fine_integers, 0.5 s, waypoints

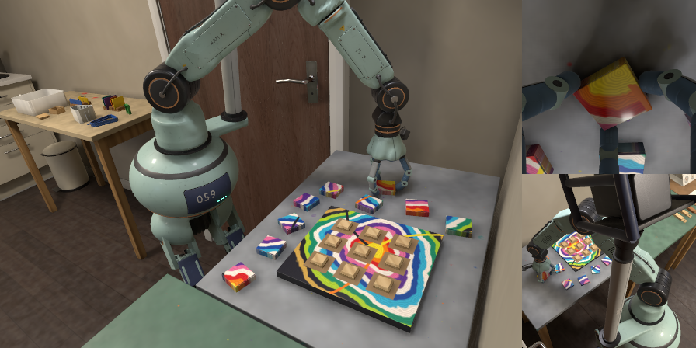R 377 369 18, 0 1 -100, 90 -43 0, 57, tips 0 -36 147, 31 18 147, -32 19 147. Base. Camera 856 -335 525, -74 48 -48, 59 80 -11
37675,36904,1826,-26556,-16695,-77,5668,0,-3565,14699,3143,1828,14707,-3199,1861,14717,0,0,0

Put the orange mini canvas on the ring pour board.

37762,36782,3432,-26630,-16578,-77,3786,0,-2983,14490,2543,1528,14507,-2445,1306,14537,-4,-21,0
